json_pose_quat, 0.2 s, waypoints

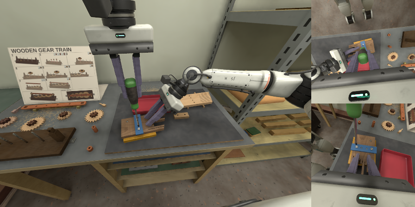R 457 -58 62, 0 65 -76, 100 1 0, 30. L 422 -10 242, 0 0 -100, 9 100 0, 31. Base. Camera 150 -20 425, 74 -17 -65, -23 -97 0
{"right": {"position": [0.457, -0.058, 0.062], "rotation": [0.247, -0.660, -0.666, -0.246], "gripper": 0.030}, "left": {"position": [0.422, -0.010, 0.242], "rotation": [0.000, 0.043, 0.999, -0.001], "gripper": 0.031}, "base": [0.000, 0.000, 0.000]}

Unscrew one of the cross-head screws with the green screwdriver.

{"right": {"position": [0.457, -0.058, 0.052], "rotation": [0.249, -0.660, -0.665, -0.245]}, "left": {"position": [0.423, -0.009, 0.236], "rotation": [0.000, 0.125, 0.992, -0.001], "gripper": 0.000}}
